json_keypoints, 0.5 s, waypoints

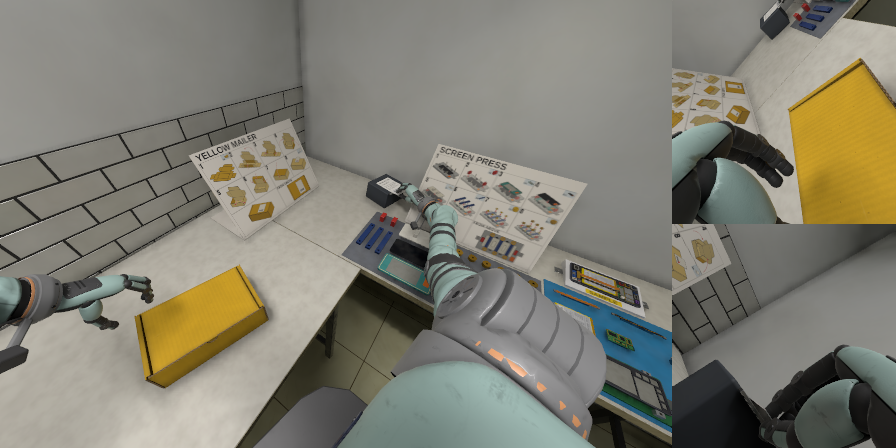R 448 -746 930, 76 -30 -58, 60 -1 80, 0, tips 13 34 104, 18 46 105, 4 45 106. L 479 82 1012, 2 0 -100, -32 95 -1, 45, tips 13 -10 104, 17 -68 105, 4 -68 105. Base. Head -42 40. Camera 93 -58 1432, 52 -51 -68, -67 -74 5
{"right": {"points": [356.5, -710.3, 999.4, 441.8, -746.2, 922.3, 453.8, -746.4, 938.3], "thumb": [13.2, 33.9, 104.1], "index": [17.6, 45.9, 105.3], "middle": [3.6, 45.4, 105.7]}, "left": {"points": [476.6, 82.4, 1132.3, 468.5, 113.1, 1012.1, 489.5, 51.8, 1012.6], "thumb": [12.6, -10.4, 104.5], "index": [17.5, -67.9, 105.2], "middle": [3.6, -67.8, 104.9]}, "base": [0.0, 0.0, 0.000], "head": [-0.733, 0.699]}

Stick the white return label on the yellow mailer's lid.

{"right": {"points": [346.1, -707.6, 1030.0, 431.0, -743.3, 952.4, 443.1, -743.5, 968.3], "thumb": [14.2, 44.6, 100.0], "index": [16.9, 36.4, 101.5], "middle": [4.0, 39.3, 102.8]}, "left": {"points": [477.0, 82.0, 1132.3, 468.4, 113.3, 1012.3, 489.6, 51.6, 1012.4], "thumb": [12.8, -10.1, 104.4], "index": [17.4, -68.0, 105.2], "middle": [3.6, -67.8, 104.8]}, "base": [0.0, 0.1, 0.000]}
